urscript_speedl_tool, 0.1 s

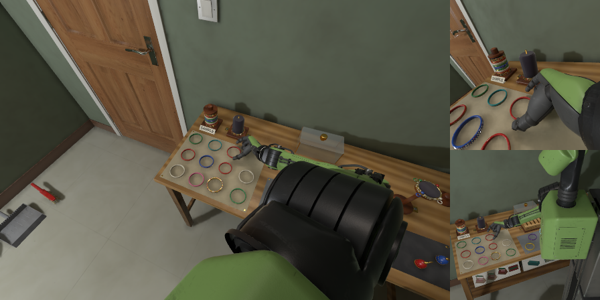R 54 705 524, -71 69 13, 19 0 98, 51, tips 15 2 125, 15 92 126, 6 44 75, -10 40 66. Base. Head -46 54. Camera 736, 0 80 59, 100 0 0

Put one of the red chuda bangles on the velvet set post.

speedl(in_tool([-0.044, -0.002, 0.059, -0.01, 0.06, 0.06]), a=5)
rq_move(119)
set_thumb([0.000, 0.000, 0.000])
set_index([0.000, 0.000, 0.000])
set_middle([0.000, 0.000, 0.000])
set_ring([0.000, 0.000, 0.000])
set_base([0.000, 0.000, 0.00])
set_head([0.00, 0.00])
